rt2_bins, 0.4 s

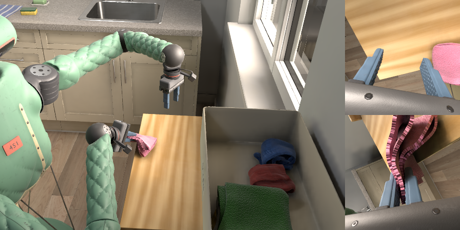R 437 275 68, 24 80 -55, -16 -52 -84, 9. L 544 446 152, 0 0 -100, -27 -96 0, 60. Camera 897 -750 933, -23 79 -56, 96 29 3

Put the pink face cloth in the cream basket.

0 144 112 174 101 136 124 243 128 128 128 128 128 128 117
